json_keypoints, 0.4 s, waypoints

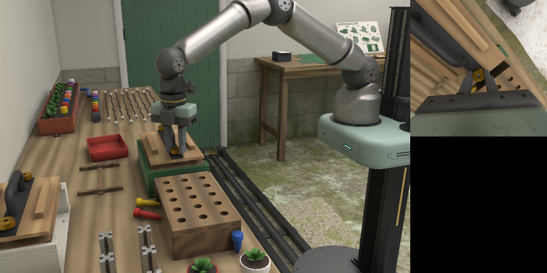R 681 137 118, 0 0 -100, -78 63 0, 27. Camera 849 1090 486, -24 -91 -33, -96 26 -3
{"arm": {"points": [681.2, 136.9, 238.4, 699.5, 122.0, 118.5, 662.9, 151.4, 118.4]}}

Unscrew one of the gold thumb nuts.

{"arm": {"points": [681.1, 136.8, 238.5, 700.0, 141.3, 118.5, 662.1, 132.2, 118.5]}}
